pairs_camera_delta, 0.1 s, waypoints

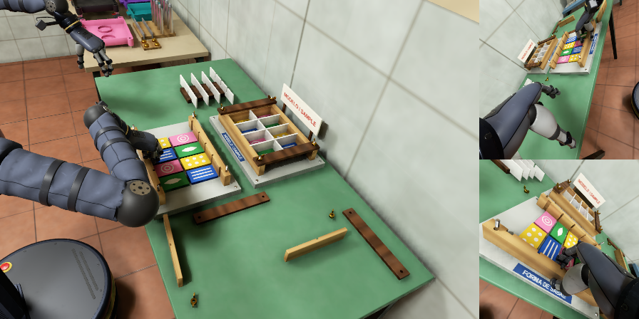R -290 3 1052, -6 74 67, 89 -26 37, 23, tips 15 27 125, 24 65 126, 7 65 126, -10 41 60, -22 40 54. L -516 -322 1197, -8 73 68, -95 -27 18, 96, tips 15 9 124, 24 -102 125, 6 -102 125, -10 -41 66, -21 -39 60. Base. Camera 801, 9 -73 -68

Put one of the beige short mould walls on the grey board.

R: position x=+0 y=+0 z=+0 grip=+11 thumb thumb_x=+0 thumb_y=-4 thumb_z=+0 index index_x=+0 index_y=+6 index_z=+0 middle middle_x=+0 middle_y=+7 middle_z=+0 ring ring_x=+0 ring_y=+0 ring_z=+3 little little_x=+0 little_y=-1 little_z=+3 | L: position x=+1 y=-1 z=+0 rotation rx=-0.1 ry=-0.6 rz=-0.5 thumb thumb_x=+0 thumb_y=+0 thumb_z=+0 middle middle_x=+0 middle_y=+0 middle_z=+0 ring ring_x=+0 ring_y=+0 ring_z=+0 little little_x=+0 little_y=+0 little_z=+0 | base forward=+0 left=+0 turn_left=+0.0
